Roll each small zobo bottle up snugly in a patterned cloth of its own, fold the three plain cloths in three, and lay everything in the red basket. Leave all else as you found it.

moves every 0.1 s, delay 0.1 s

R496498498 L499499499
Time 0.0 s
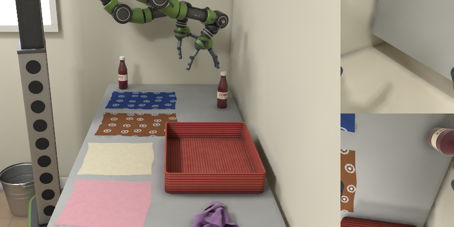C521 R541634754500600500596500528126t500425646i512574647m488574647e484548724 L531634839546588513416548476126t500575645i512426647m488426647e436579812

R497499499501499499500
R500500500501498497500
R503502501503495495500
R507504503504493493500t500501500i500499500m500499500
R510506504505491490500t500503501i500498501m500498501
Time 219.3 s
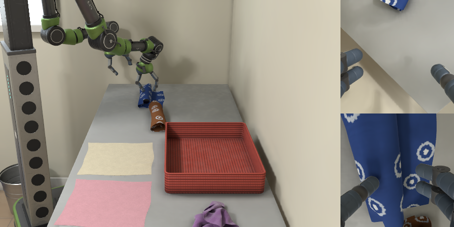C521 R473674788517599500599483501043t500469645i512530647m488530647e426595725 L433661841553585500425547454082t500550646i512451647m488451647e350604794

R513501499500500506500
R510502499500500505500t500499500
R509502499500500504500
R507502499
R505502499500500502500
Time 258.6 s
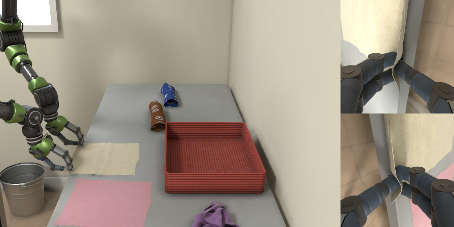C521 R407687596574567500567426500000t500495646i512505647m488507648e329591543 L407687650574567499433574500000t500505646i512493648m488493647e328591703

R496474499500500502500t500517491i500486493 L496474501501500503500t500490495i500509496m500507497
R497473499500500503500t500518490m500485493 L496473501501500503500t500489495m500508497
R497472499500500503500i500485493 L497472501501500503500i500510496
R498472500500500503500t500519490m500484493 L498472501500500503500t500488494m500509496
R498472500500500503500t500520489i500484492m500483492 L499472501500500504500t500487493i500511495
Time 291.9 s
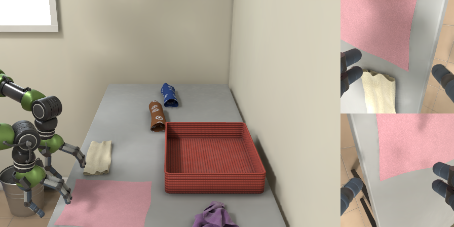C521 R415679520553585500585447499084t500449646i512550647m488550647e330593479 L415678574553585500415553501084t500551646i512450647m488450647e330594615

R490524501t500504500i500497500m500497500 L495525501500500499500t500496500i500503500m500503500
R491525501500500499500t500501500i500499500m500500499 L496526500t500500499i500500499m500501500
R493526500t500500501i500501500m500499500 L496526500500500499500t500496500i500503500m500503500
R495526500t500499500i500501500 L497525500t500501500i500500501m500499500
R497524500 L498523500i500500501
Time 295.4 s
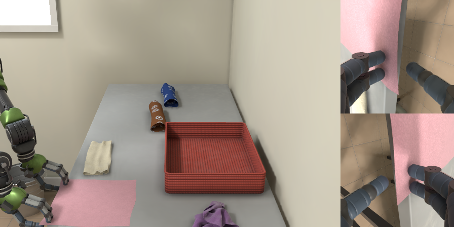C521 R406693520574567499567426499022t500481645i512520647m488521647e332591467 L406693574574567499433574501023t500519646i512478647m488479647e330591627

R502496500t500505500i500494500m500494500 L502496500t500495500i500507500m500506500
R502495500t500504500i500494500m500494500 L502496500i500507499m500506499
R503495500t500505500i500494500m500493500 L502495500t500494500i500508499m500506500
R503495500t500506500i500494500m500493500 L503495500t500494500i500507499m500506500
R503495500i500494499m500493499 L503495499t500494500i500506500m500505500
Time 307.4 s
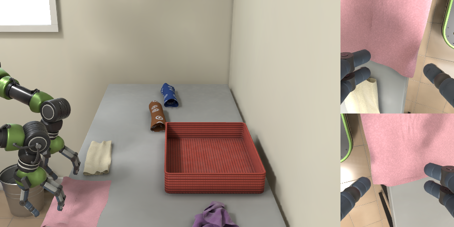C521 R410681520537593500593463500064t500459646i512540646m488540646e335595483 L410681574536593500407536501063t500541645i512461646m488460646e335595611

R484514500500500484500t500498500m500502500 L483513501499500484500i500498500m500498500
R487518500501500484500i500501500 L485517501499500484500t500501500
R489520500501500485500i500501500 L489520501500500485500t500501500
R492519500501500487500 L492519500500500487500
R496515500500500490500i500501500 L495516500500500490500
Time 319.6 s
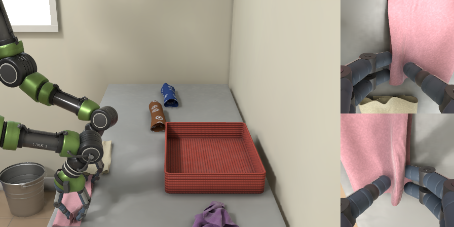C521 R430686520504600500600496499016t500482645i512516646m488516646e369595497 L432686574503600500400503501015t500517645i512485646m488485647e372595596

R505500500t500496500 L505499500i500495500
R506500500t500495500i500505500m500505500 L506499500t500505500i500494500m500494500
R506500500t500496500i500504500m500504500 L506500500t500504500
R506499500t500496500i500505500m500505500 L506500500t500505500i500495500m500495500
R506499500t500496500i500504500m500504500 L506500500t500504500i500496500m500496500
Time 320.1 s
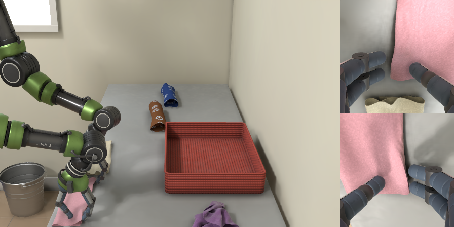C521 R433686520504600500600496499028t500477645i512522646m488522647e372595498 L435686574503600500400503501028t500523645i512478646m488478647e375594596

R506499500t500496500i500505500m500505500 L506499500t500505500i500495500m500495500
R506500500t500496500i500504500m500504500 L506499500t500504500i500496500m500496500
R506500500t500496500i500505500m500505500 L507499500t500504500i500495500m500495500
R507500500t500496500 L507499500t500504500i500496500m500496500
R507499500t500495500i500505500m500504500 L506500500t500504500i500495500m500496500
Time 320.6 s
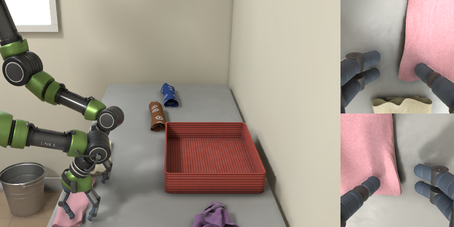C521 R435686520504600500600496499040t500471645i512528647m488528647e375594498 L437686574503600500400503501040t500529645i512472646m488472647e377593595

R507499500m500504500 L506500500t500504500i500496500m500496500
R507499500t500496500i500505500m500505500 L507499499t500504500i500496500m500496500
R506499500t500497500i500503500 L507499499i500497500
R505499500 Lm500498500
Rm500501500
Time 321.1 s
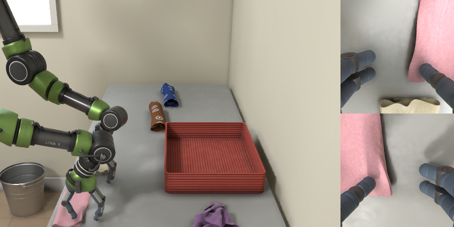C521 R438686520504600500600496499052t500465645i512534647m488534647e378593499 L440686574503600500400503501051t500535645i512466646m488466647e381592594

hold
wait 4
R498499500
hold
hold
hold
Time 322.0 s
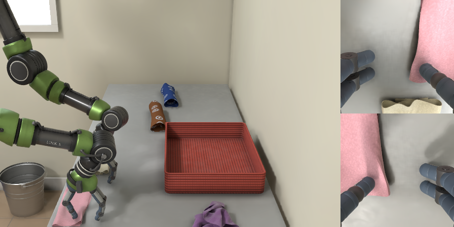C521 R439686520504600500600496499053t500464645i512534646m488535647e378593499 L441686573503600500400503501053t500536645i512466646m488466647e382592594

hold
R499494500499501499500t500498500i500502500m500502500 L498497501500500499500
R499487500498501497500t500496500i500504500m500504500 L498494501500500498500
R499477500496503494500t500495500i500505500m500505500 L498489501500500496500
R499469501495504491500 L498486502500500495500
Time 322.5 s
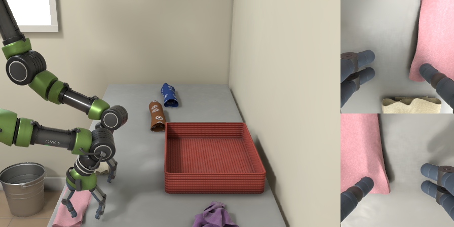C521 R439684520505600499600495498058t500462645i512537646m488537647e377593499 L441685574505600500400505501053t500536645i512466646m488466647e381592594

R503462503493506489500t500495500i500506500m500505500 L498482503500500493500
R509459505493506487500i500504500 L498481504500500492500
R517459508492507486500t500494500i500506500m500506500 L499481505500500492500
R523461511492507486500t500496500i500504500m500504500 L499482506500500492500
R529463513492507487500t500494500i500506500m500506500 L499482508500500492500
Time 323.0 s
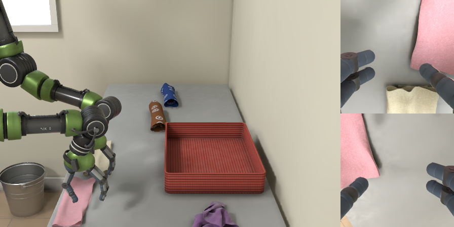C521 R443669521521597488597478492071t500455645i512544647m488544647e368596498 L441678575514599500401514501053t500536645i512465646m488466647e372595597

R532464515492507487500t500497500i500504500m500504500 L499482509500500491500
R534466516492506488500t500494500i500507500m500506500 L498483511500500491500
R534467517493506488500t500496500i500504500m500504500 L498483512500500491500
R535467518494505489500t500493500i500507500m500507500 L498483514500500492500
R534467519494505490500t500496500i500504500m500504500 L498483516500500492500
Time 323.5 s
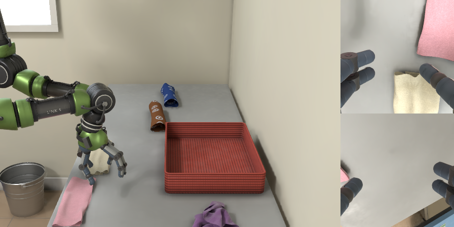C521 R455656526534591477592462487084t500449646i512550647m488550647e373594501 L441672578524597500403524501053t500536645i512465646m488466647e362596600

R534468521494505491500t500492500i500508500m500508500 L498485518500499492500
R534469522494504491500t500496500i500504500m500504500 L498485519500500492500
R533470524495504491500t500492500i500508500m500508500 L498486520500500492500
R533471526495504492500t500496500i500504500m500504500 L498487520500500492500
R533472527496504492500t500492500i500508500m500508500 L498488520500500492500
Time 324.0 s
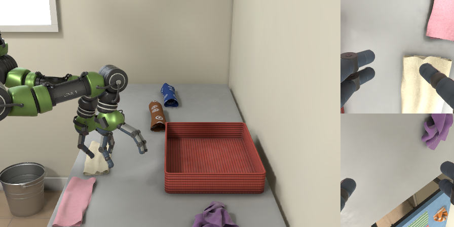C521 R470643536544583466584449485104t500439646i512560647m488560647e384590509 L441665586536593500407536501053t500536645i512465646m488466647e353597602

R534473528496503493500t500496500i500504500m500505500 L498489521500500492500
R534475529496503494500t500492500i500508500m500508500 L499489521500500493500
R533476530497502494500t500496500i500504500m500504500 L498490521500500493500
R531479529498502495500t500494500i500506500m500506500 L499491520501500494500
R528482527498502496500t500496500i500504500m500504500 L498493518501500494500
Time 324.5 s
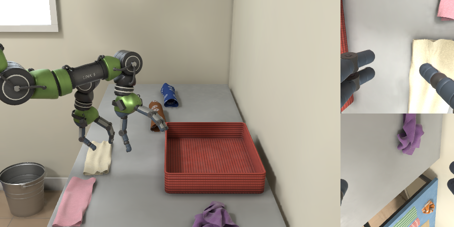C521 R484633547550577460579440484122t500430646i512569647m488569647e396582519 L441661595545589499411545501053t500536645i512465646m488466647e346597603

R522485522t500496500i500504500m500504500 L498494515
R517489517499501498500 L498495511500500496500
R510493509 L499497507
hold
hold
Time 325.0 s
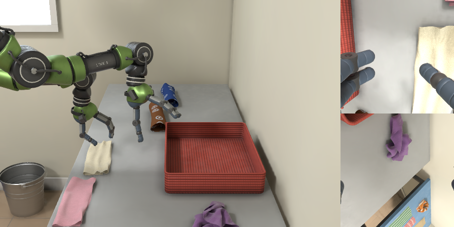C521 R492628555551574457576438484126t500425646i512574647m488574647e405572527 L440659600550587499413550501053t500536645i512465646m488466647e342596603

L499499499
hold
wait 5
R503503496502497501500
R507507493504495501500
R513512489507492502500
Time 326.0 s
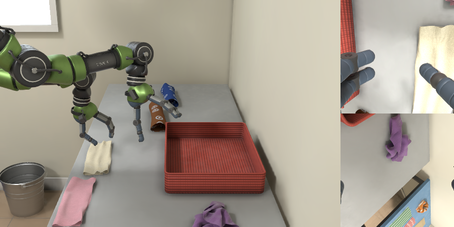C521 R493628555552574458577438484126t500425646i512574647m488574647e405572528 L441659600550587499413550501053t500536645i512465646m488466647e341596603

R516515487508489503500
R518517486509488504500
R519518485509487504500
R520517486510487504500
R520517486510487504500
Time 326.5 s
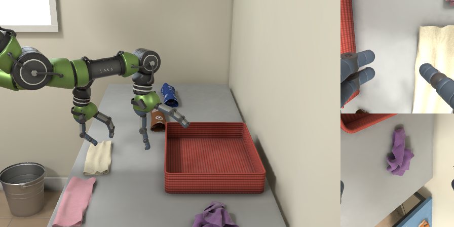C521 R500634551553580473581443489126t500425646i512574647m488574647e408572523 L441659600550587499413550501053t500536645i512465646m488466647e341596603

R520517485510487504500
R519518485510487504500
R517516487509488503500
R514513489507490503500
R508508493
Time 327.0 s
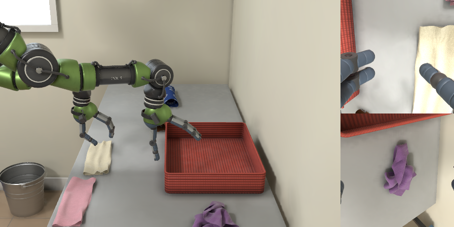C521 R508642546551586494586448496126t500425646i512574647m488574647e415568517 L441659600550587499413550501053t500536645i512465646m488466647e341596603

R504503496
R500500498501499500500
R499499499
hold
hold
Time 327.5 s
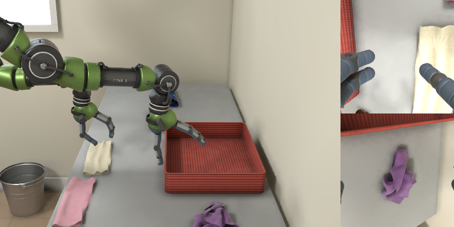C521 R510644545550587500587450499126t500425646i512574647m488574647e418566516 L441659600550587499413550501053t500536645i512465646m488466647e341596603

hold
R498499499 B501501500
R496499499 B502501500
R494499499 B504502500
R493499498 B505502500
R492499497 B506502500
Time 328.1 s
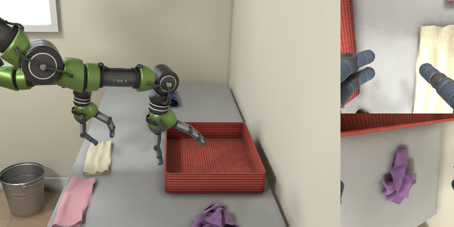C521 R510644545550587500587450499126t500425646i512574647m488574647e418566516 L441659601550587499413550501053t500536645i512465646m488466647e342596603

R491500496 B506502500
R489499495 B508503500
R487499495 B509503500
R486499495 B510503500
R485500495 B510503500
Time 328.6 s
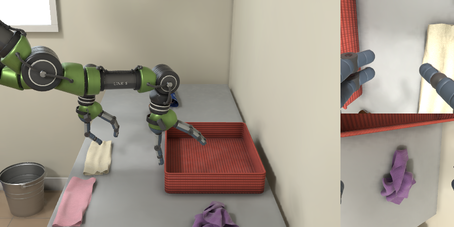C521 R511644545550587500587450499126t500425646i512574647m488574647e418571516 L445659602550587499413550501053t500536645i512465646m488466647e346596605

R484500495 B511504500
R483500494 B512505500
R482499494 B513505500
R481499493 B514505500
R480499493 B514505500
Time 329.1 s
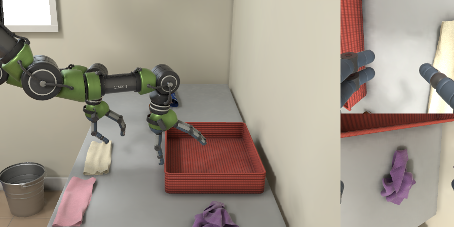C521 R511644545550587500587450499126t500425646i512574647m488574647e417577516 L450659604550587500413550501053t500536645i512465646m488466647e352596607

R480499492 B515505500
R479499492 B515505500
R478500492 B516505500
R477500492 B516506500
R477499492 B516506500
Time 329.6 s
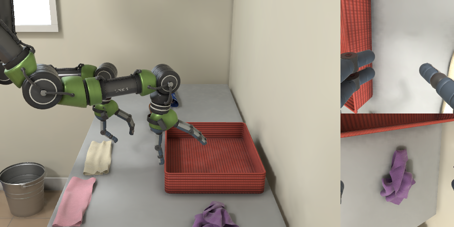C521 R511644545550587500587450499126t500425646i512574647m488574647e417583516 L458659607550587499413550501053t500536645i512465646m488466647e360596610

R477499492 B516506500
R477499492 B517505500
R477499492 B517506500
R477500492 B516506500
R477500492 B516506500
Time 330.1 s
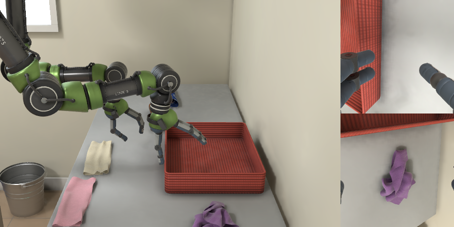C521 R511644545550587500587450499126t500425646i512574647m488574647e417588516 L468659610550587499413550501053t500536645i512465646m488466647e369596613

R477499493 B516505500
R478499492 B516505500
R478500492 B515505500
R479500492 B515505500
R480499493 B514505500
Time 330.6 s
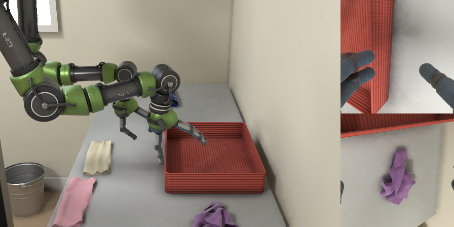C521 R511644545550586500586450499126t500425646i512574647m488574647e417592515 L476659613550587499413550501053t500536645i512465646m488466647e377596616

R480499493 B513505500
R481499494 B513505500
R482499494 B512504500
R484500494 B511504500
R485500494 B510504500
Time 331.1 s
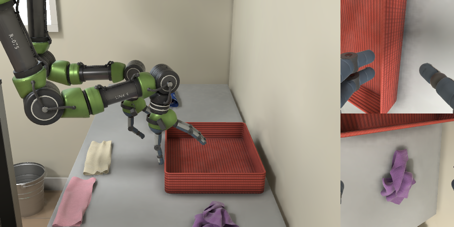C521 R511644545550586500586450499126t500425646i512574647m488574647e417594515 L483659616550587499413550501053t500536645i512465646m488466647e385596618

R486499495 B510503500
R487499496 B509503500
R489499496 B507503500
R489500496 B506502500
R490500497 B505501500
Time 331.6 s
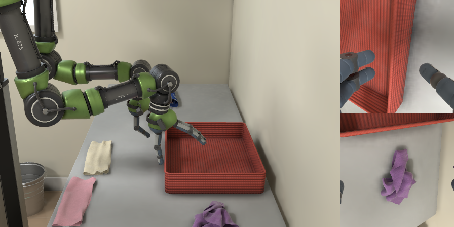C521 R511644545550587500587450499126t500425646i512574647m488574647e417595516 L488659618550587500413550501053t500536645i512465646m488466647e389596620

R492499497 B504501500
B503502500
R496499499
hold
hold
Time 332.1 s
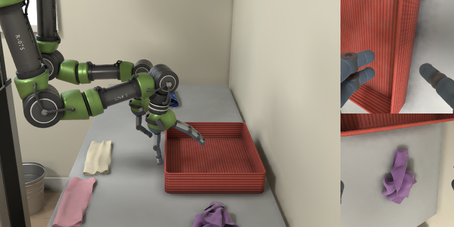C521 R510644545550587500587450499126t500425646i512574647m488574647e416596515 L490659618550587500413550501053t500536645i512465646m488466647e391596621

hold
hold
R499500499
hold
hold
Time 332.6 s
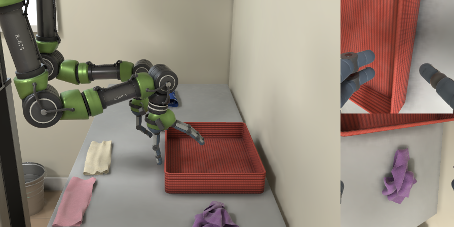C521 R510644545550587500587450499126t500425646i512574647m488574647e416596515 L490659618550587500413550501053t500536645i512465646m488466647e391596621

R500499500501502500500t500501500i500499500m500499500
R500499499502503500500t500502500
R501499498504506500500t500505502i500496501m500496501
R502500497505508499500t500503500i500497500m500498500
R503501497507511499500t500505501i500496501m500497501
R505502496508514499500t500513503i500490503m500490503
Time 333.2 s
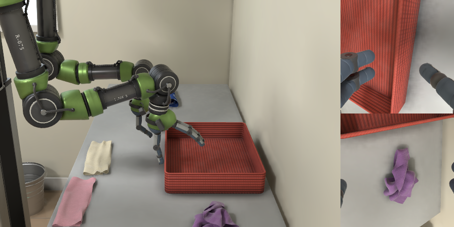C521 R510644545550587500586450494126t500428647i512572647m488572647e416596515 L490659618550587500413550501053t500536645i512465646m488466647e391596621

R506503496509515499500t500502499i500497499m500497499
R506503496510516500500t500500498
R507504495510516499500t500498498i500501498m500501498
R507505495510516499500t500502499i500498499m500498499
R507506495510516499500t500504500i500496500m500496500
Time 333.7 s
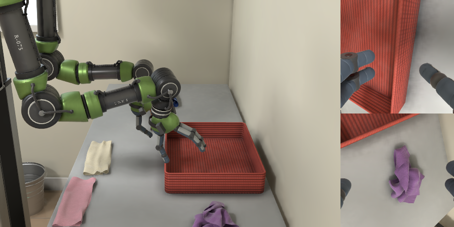C521 R513645543551586500582452470115t500434646i512566647m488566647e416596514 L490659618550587500413550501053t500536645i512465646m488466647e391596621

R507507496510516499500i500496500m500496500
R508507496510516499500t500504500i500496500m500496500
R508508496510516499500i500496500m500496500
R508509496510516499500t500503500i500496500m500496500
R509509496510516499500t500503500i500496500m500496500
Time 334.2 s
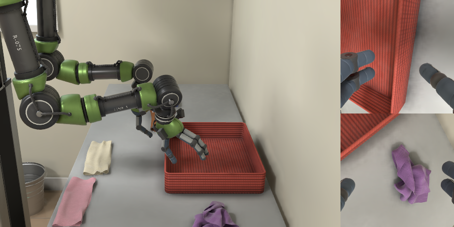C521 R516648541552586500572457446103t500440646i512560647m488560647e416596513 L490659618550587500413550501053t500536645i512465646m488466647e391596621

R509510495510516499500t500503500i500496500m500496500
R509510495510516499500t500503500i500496500m500496500
R509510496510516499500t500503500i500496500m500496500
R510511496510516499500t500504500i500495500m500496500
R510512496510516499500i500495500m500496500
